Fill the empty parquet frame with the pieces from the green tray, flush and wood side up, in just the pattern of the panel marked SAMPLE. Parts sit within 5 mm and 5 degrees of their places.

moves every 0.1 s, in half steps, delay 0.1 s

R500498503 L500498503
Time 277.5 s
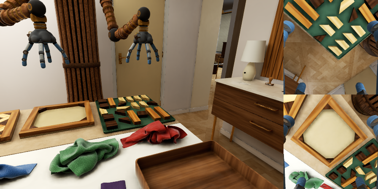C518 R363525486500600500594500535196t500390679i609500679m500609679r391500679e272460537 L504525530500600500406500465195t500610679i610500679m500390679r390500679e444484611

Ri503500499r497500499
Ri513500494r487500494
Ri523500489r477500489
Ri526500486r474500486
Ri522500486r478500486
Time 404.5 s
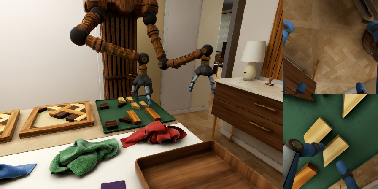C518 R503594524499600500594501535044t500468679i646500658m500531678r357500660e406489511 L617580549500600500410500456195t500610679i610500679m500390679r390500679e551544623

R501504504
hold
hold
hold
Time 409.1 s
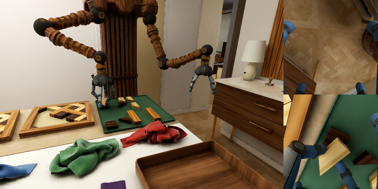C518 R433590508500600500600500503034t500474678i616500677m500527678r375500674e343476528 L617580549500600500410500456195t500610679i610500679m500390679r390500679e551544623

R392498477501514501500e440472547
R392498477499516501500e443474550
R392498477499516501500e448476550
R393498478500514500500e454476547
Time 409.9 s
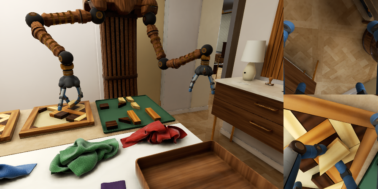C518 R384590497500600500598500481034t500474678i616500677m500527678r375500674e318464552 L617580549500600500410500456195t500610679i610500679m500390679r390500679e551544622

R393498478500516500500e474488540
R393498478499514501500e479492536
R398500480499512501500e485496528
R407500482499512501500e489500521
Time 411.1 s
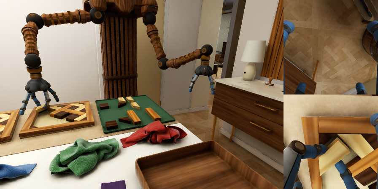C518 R343594487500600500592500462034t500474678i616500677m500527678r375500674e309463566 L617580549500600500410500456195t500610679i610500679m500390679r390500679e551544622

hold
hold
R503496503
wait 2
R501496501501500499500
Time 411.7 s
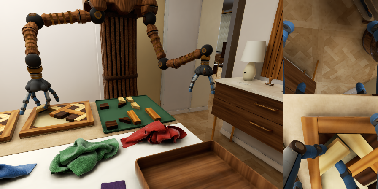C518 R343594487500600500592500462034t500474678i616500677m500527678r375500674e309463566 L617580549500600500410500456195t500610679i610500679m500390679r390500679e551544622

hold
hold
R501502504
R501508504
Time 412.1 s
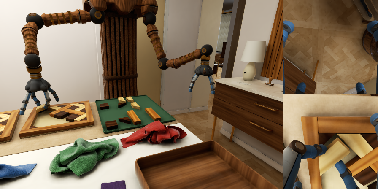C518 R343594487500600500592500462034t500474678i616500677m500527678r375500674e309463566 L617580549500600500410500456195t500610679i610500679m500390679r390500679e551544622

R501510501
R501510501
R498506504
R495502507
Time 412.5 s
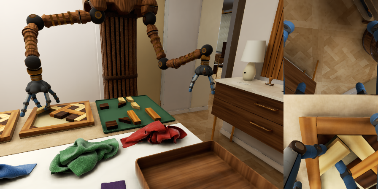C518 R343597487500600500592500462034t500474678i616500677m500527678r375500674e310466566 L617580549500600500410500456195t500610679i610500679m500390679r390500679e551544622

R497500508
R497500508
hold
hold
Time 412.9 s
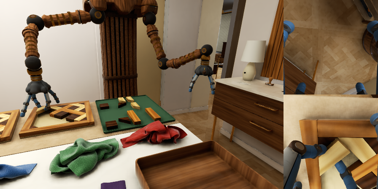C518 R342597488500600500592500462034t500474678i616500677m500527678r375500674e309466567 L617580549500600500410500456195t500610679i610500679m500390679r390500679e551544622

hold
Rt500506497m500492496
Rt500501500m500499500
Rt500499500m500501500
R501494501t500498500m500501500
R501488501t500498499m500502499
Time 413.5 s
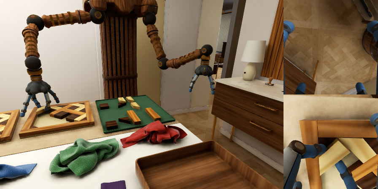C518 R342597488500600500592500462038t500472679i616500677m500529679r375500674e309466567 L617580549500600500410500456195t500610679i610500679m500390679r390500679e551544622

R503482503t500497499m500502499
R511478506500498500500t500491500i513500494m500509500r491500494
R525480510500496500500t500487501i520500489m500512501r485500490
R543484515500490500500i520500488r485500489e505484485
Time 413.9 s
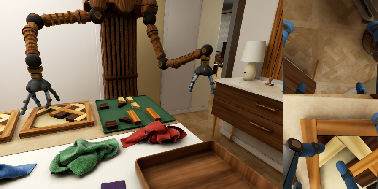C518 R344594489500600500593500463048t500466678i622500675m500534678r372500671e309464567 L617580549500600500410500456195t500610679i610500679m500390679r390500679e551544622

R563488518500486500500i515500490r487500490
R584490524500480500500i512500490r491500493
R603494530500476500500i509500493
R613496532500474500500i505500496e525504456
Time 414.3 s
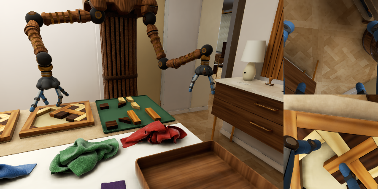C518 R359592493500600500597500475065t500458679i642500662m500542679r356500659e310461564 L617580549500600500410500456195t500610679i610500679m500390679r390500679e551544622

R615498533500474500500r498500498e529504449
R615498533500474500500i503500497r497500497
R616498532501474499500
R616496532501472499500
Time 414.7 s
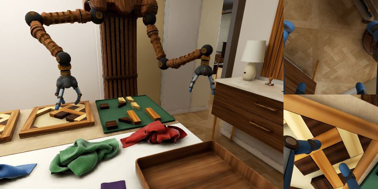C518 R385592500499600500600501495065t500458679i645500658m500542679r357500660e315462555 L617580549500600500410500456195t500610679i610500679m500390679r390500679e551544622

R616498535500472500500r496500496
R616498535500474500500e558524436
R615498533500474500500e561522436
R609500530500474497500e568524438
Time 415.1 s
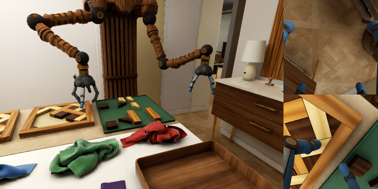C518 R411591507499600500599501516065t500458679i646500657m500542679r357500660e326467542 L617580549500600500410500456195t500610679i610500679m500390679r390500679e551544622

R599504529500478497500
R581506523500482500500
R563510521500486500500
R539512513500490500500
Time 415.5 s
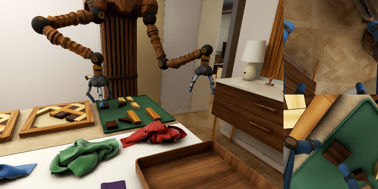C518 R431593513500600500595500532065t500458679i646500657m500542679r357500660e340472530 L617580549500600500410500456195t500610679i610500679m500390679r390500679e551544622

R521514508499494499500
R510508505
hold
hold
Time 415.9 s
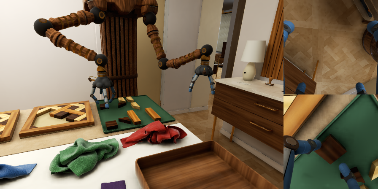C518 R435596514500600500593500536065t500458679i646500657m500542679r357500660e344476528 L617580549500600500410500456195t500610679i610500679m500390679r390500679e551544623

hold
R500506503
R499514501
R499520501
R500522503
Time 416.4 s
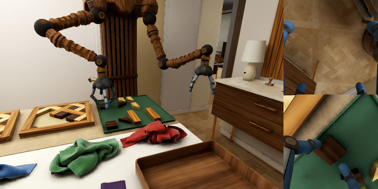C518 R435598514500600500593500536065t500458679i646500657m500542679r357500660e345478528 L617580549500600500410500456195t500610679i610500679m500390679r390500679e551544623

R501518504
R501512501
R501504501500500500500
hold
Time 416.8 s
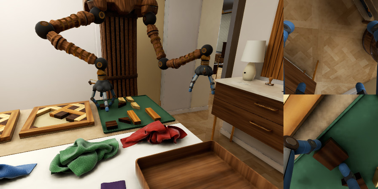C518 R435602514500600500593500536065t500458679i646500657m500542679r357500660e345480528 L617580549500600500410500456195t500610679i610500679m500390679r390500679e551544623

R500498503
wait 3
Rt500505500m500494500r497500497
hold
Rt500505500
Rt500503499i499500501m500495498r497500498
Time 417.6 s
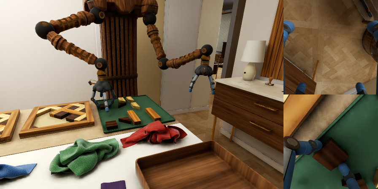C518 R435602514500600500593500536057t500462679i646500657m500538679r357500660e345480528 L617580549500600500410500456195t500610679i610500679m500390679r390500679e551544623

Rt500507497i494500505m500489495r501500500
Rt500512495i493500506m500482492r505500504
R501494501t500512495i492500506r508500506
R500486503t500513495i492500506m500483493r508500506
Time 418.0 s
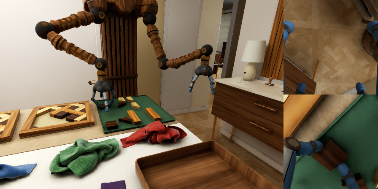C518 R435602514500600500593500536055t500463679i642500661m500537678r358500661e345480528 L617580549500600500410500456195t500610679i610500679m500390679r390500679e551544623

R500474503i492500506r508500506
R500466503t500512495i492500505r508500505
R496464501500502500500i492500505r508500505
R487468498500504500500i492500505r508500505
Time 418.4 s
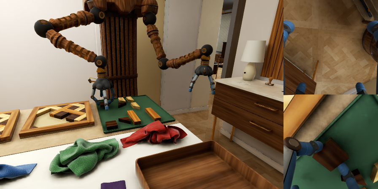C518 R435596514500600500594500535054t500463679i631500669m500537678r369500669e343476528 L617580549500600500410500456195t500610679i610500679m500390679r390500679e551544623

R472474490500508500500i492500505r508500505e483472505
R455480487500512500500i491500505r509500505e472472514
R437484482500516500500i492500504e459478529
R418488475500522500500
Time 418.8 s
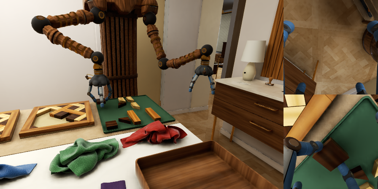C518 R429591512500600500595500530054t500463679i623500674m500537678r377500674e339471531 L617580549500600500410500456195t500610679i610500679m500390679r390500679e551544623

R405494470500524500500i495500502r504500502
R402496467500526500500
R401498466501528501500
R401498469501528501500e461486544
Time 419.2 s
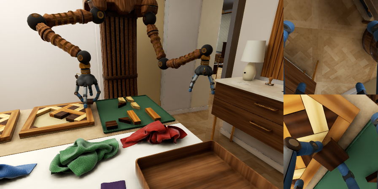C518 R409590505500600500599500512054t500463679i616500677m500537678r383500677e326467542 L617580549500600500410500456195t500610679i610500679m500390679r390500679e551544623

R401498469499526501500e466482540
R400498467499526501500e470488538
R401498469499526501500e473494538
R402496467499526501500e477496534
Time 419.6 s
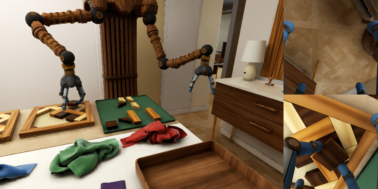C518 R386590497500600500600500491054t500463679i616500677m500537678r384500677e318463552 L617580549500600500410500456195t500610679i610500679m500390679r390500679e551544622

R405498467499526501500e483496526
R409500472500526500500e486500523
R422502477500522500500e491502517
R439506480499516501500
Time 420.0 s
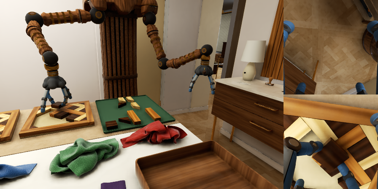C518 R365590489500600500596500471054t500463679i616500677m500537678r384500677e313462559 L617580549500600500410500456195t500610679i610500679m500390679r390500679e551544622

R458510487499510501500
R476512495499506501500
R489508499499504501500
hold
